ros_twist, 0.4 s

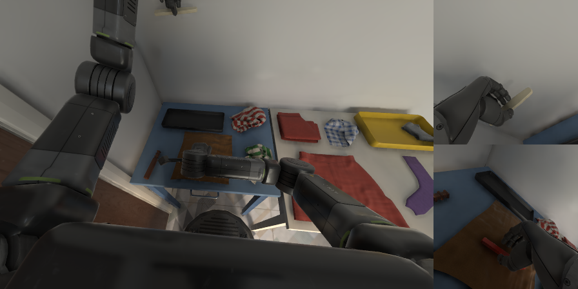R 364 112 804, 2 1 -100, 100 6 2, 24, tips 15 27 125, 21 66 126, 4 66 125, -12 67 122, -28 68 110. L 689 194 1231, 26 0 -97, -97 0 -26, 16, tips 15 -30 124, 22 -61 125, 4 -60 126, -12 -55 122, -28 -58 109. Base. Head 5 55. Camera 82 8 1377, 54 5 -84, 9 -100 0

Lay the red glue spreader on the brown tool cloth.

right_twist: {linear: {x: 0.000, y: 0.001, z: 0.029}, angular: {x: 0.00, y: 0.00, z: 0.00}}
right_gripper: {position: 0.024}
right_thumb: {thumb_x: 0.000, thumb_y: 0.000, thumb_z: 0.000}
right_index: {index_x: 0.000, index_y: 0.000, index_z: 0.000}
right_middle: {middle_x: 0.000, middle_y: 0.000, middle_z: 0.000}
right_ring: {ring_x: 0.000, ring_y: 0.000, ring_z: 0.000}
right_little: {little_x: 0.000, little_y: 0.000, little_z: 0.000}
left_twist: {linear: {x: 0.000, y: 0.000, z: 0.000}, angular: {x: 0.00, y: 0.00, z: 0.00}}
left_gripper: {position: 0.001}
left_thumb: {thumb_x: 0.000, thumb_y: 0.000, thumb_z: 0.000}
left_index: {index_x: 0.000, index_y: 0.000, index_z: 0.000}
left_middle: {middle_x: 0.000, middle_y: 0.000, middle_z: 0.000}
left_ring: {ring_x: 0.000, ring_y: 0.000, ring_z: 0.000}
left_little: {little_x: 0.000, little_y: 0.000, little_z: 0.000}
cmd_vel: {linear: {x: 0.000, y: 0.000}, angular: {z: 0.000}}
head: {pan: 0.00, tilt: 0.00}
